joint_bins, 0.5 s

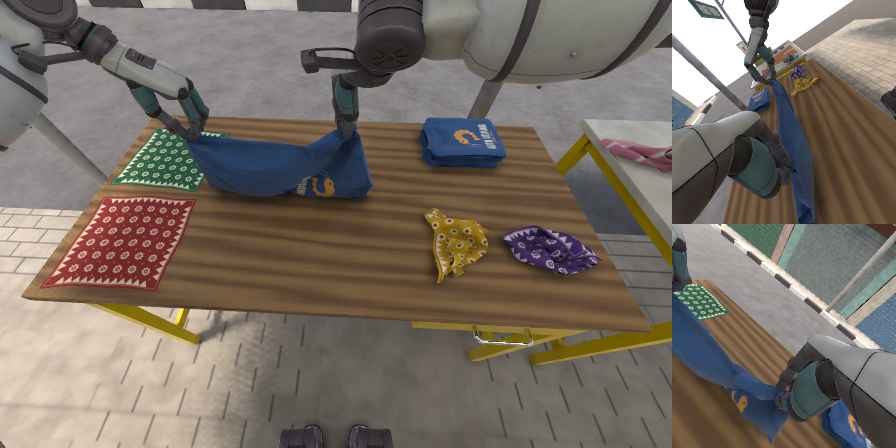R joints 128 40 -101 121 61 -72 78, 667 -23 1066, -1 0 -100, 98 17 -1, 0, tips 22 51 151, 30 70 154, 6 65 152. L joints 81 59 -42 97 103 -86 -51, 686 326 1043, 0 0 -100, -13 99 0, 0, tips 22 -52 150, 30 -70 154, 7 -66 152. Torso joints 461. Base. Head 0 56. Camera 197 0 1407, 56 0 -83, 0 -100 0

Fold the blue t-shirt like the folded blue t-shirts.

141 127 136 104 152 130 100 0 128 128 128 128 128 128 128 128 128 158 110 122 103 127 109 131 0 128 128 128 128 128 128 128 128 128 128 128 128 128 128 128
